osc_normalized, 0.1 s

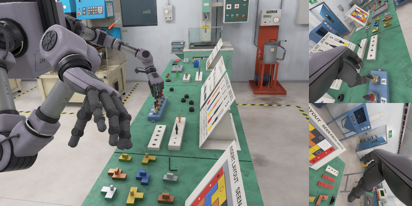R 483 -506 443, 2 -57 -82, 96 -23 19, 96, tips 15 -12 123, 26 105 124, 5 106 125, -16 106 122, -40 102 103. L 371 497 150, 4 -4 -100, -58 81 -5, 30, tips 15 -24 124, 22 -70 125, 5 -70 125, -11 -40 66, -27 -37 59. Base. Camera 670 -858 666, -20 90 -38, 98 20 -6

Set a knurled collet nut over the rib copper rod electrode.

[0.000, 0.000, 0.000, 0.000, 0.000, 0.000, -1.00, 0.000, 0.000, 0.000, 0.000, 0.000, 0.000, 0.000, 0.000, 0.000, 0.000, 0.000, 0.000, 0.000, 0.000, 0.000, -0.002, 0.001, 0.011, 0.000, 0.000, 0.000, 0.36, 0.000, 0.000, 0.000, 0.000, 0.000, 0.000, 0.000, 0.000, 0.000, 0.000, 0.000, 0.000, 0.000, 0.000, 0.000, 0.000, 0.000, 0.000]
